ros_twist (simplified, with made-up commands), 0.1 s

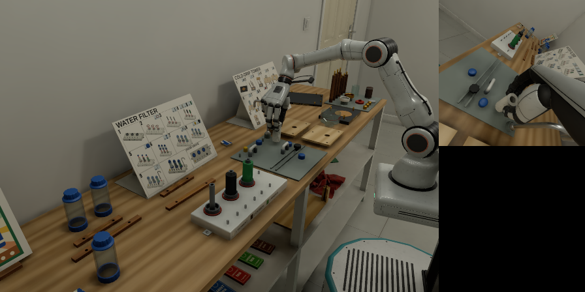R 635 -125 883, 0 0 -100, 24 97 0, 29, tips 22 40 176, 34 91 178, 9 90 178, -14 58 82, -31 58 74. Base. Camera 296 1364 1517, 35 -83 -44, -92 -39 0

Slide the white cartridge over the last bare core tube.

twist: {linear: {x: 0.009, y: 0.138, z: 0.118}, angular: {x: 0.01, y: 0.00, z: -0.18}}
gripper: {position: 0.014}
thumb: {thumb_x: 0.000, thumb_y: 0.000, thumb_z: 0.000}
index: {index_x: 0.000, index_y: 0.000, index_z: 0.000}
middle: {middle_x: 0.000, middle_y: 0.000, middle_z: 0.000}
ring: {ring_x: 0.003, ring_y: 0.016, ring_z: -0.015}
little: {little_x: 0.000, little_y: 0.000, little_z: 0.000}
cmd_vel: {linear: {x: 0.000, y: 0.000}, angular: {z: 0.00}}
